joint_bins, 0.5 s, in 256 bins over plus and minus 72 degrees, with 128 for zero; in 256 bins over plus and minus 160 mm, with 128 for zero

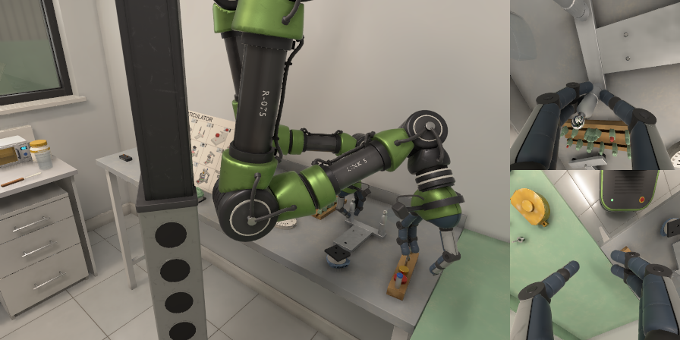R joints 0 -16 129 -42 -105 -108, 350 -291 222, 0 0 -100, -8 100 0, 45, tips 0 -31 145, 12 30 147, -12 30 147. L joints -10 3 83 11 -108 25, 459 145 48, 25 5 -97, -94 -23 -26, 10, tips 0 14 146, 12 -11 146, -12 -15 147. Torso joints 826. Base. Camera -89 -716 639, 22 88 -41, 97 -24 0

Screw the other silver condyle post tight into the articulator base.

128 128 128 128 128 128 90 128 128 128 128 128 128 128 128 128 126 128 128 92 133 42 0 128 128 128 128 128 128 128 128 128 128 128 128 128
